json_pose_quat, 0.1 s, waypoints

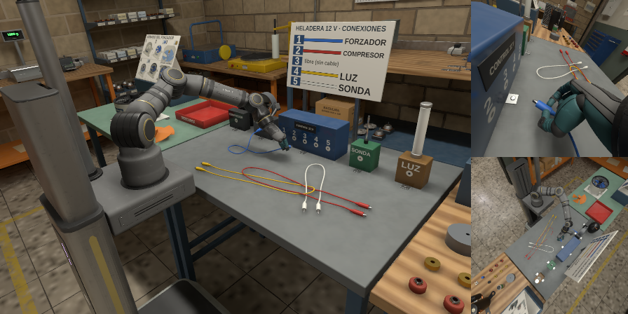R 574 -144 32, 38 -14 -91, -46 -89 -6, 3, tips 15 27 91, 15 47 92, 6 38 53. Base. Camera -281 -838 573, 58 68 -46, 73 -68 -9
{"arm": {"position": [0.574, -0.144, 0.032], "rotation": [0.020, 0.950, -0.236, 0.206], "gripper": 0.003, "thumb": [0.015, 0.027, 0.091], "index": [0.015, 0.047, 0.092], "middle": [0.006, 0.038, 0.053]}, "base": [0.000, 0.000, 0.000]}

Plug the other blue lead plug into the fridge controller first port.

{"arm": {"position": [0.580, -0.109, 0.042], "rotation": [-0.039, 0.967, -0.143, 0.207], "gripper": 0.000, "thumb": [0.016, 0.032, 0.089], "index": [0.016, 0.041, 0.089]}}
